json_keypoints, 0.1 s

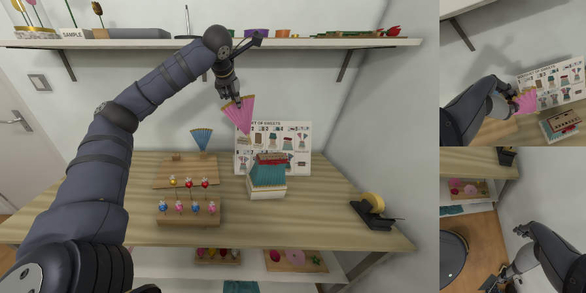R 331 -380 166, -41 11 -91, 88 -24 -42, 96, tips 15 -12 123, 21 106 124, 4 106 125, -13 107 122, -28 104 102. L 610 299 419, 25 -26 -93, -77 -64 -3, 2, tips 15 -38 124, 24 -55 125, 6 -54 125, -10 -43 56, -22 -42 51. Base. Head 34 32. Camera 124 50 568, 71 48 -52, 56 -83 0
{"right": {"points": [379.4, -392.9, 274.8, 279.8, -366.3, 190.2, 381.4, -393.9, 141.5], "thumb": [14.9, -12.1, 123.1], "index": [21.1, 105.7, 124.2], "middle": [3.9, 106.3, 125.3], "ring": [-12.5, 106.7, 121.6], "little": [-28.2, 104.4, 102.2]}, "left": {"points": [579.5, 330.2, 530.8, 601.2, 291.7, 418.7, 617.9, 305.7, 419.3], "thumb": [15.2, -38.0, 124.1], "index": [23.7, -55.1, 125.3], "middle": [6.2, -54.5, 125.5], "ring": [-9.9, -42.7, 55.7], "little": [-21.8, -41.6, 50.8]}, "base": [0.0, 0.0, 0.000], "head": [0.596, 0.551]}

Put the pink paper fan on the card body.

{"right": {"points": [379.7, -393.0, 274.8, 280.1, -366.3, 190.3, 381.7, -393.9, 141.5], "thumb": [14.9, -12.0, 123.1]}, "left": {"points": [588.0, 289.8, 531.7, 607.4, 251.2, 419.3, 623.0, 263.7, 419.5], "thumb": [16.1, -49.7, 120.1], "index": [22.6, -49.9, 123.4], "middle": [6.3, -49.1, 123.0], "ring": [-10.2, -42.1, 55.8], "little": [-21.4, -41.6, 50.7]}, "head": [0.594, 0.551]}
